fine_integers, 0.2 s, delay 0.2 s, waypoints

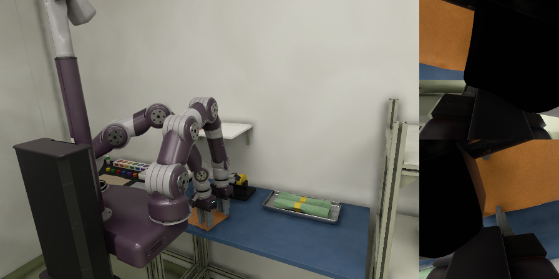R 433 -155 849, -2 0 -100, 24 97 0, 31. L 324 -136 850, 3 -1 -100, -17 -99 0, 32. Base. Camera -502 -695 1480, 82 51 -27, 51 -86 -6
43294,-15511,84923,-3841,-30934,-8,3144,32440,-13644,84954,31274,-2658,451,3168,0,0,0

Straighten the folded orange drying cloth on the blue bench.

43379,-15111,84030,-3841,-30966,-7,3144,32569,-13196,84041,31271,-2645,353,3168,0,-5,-1
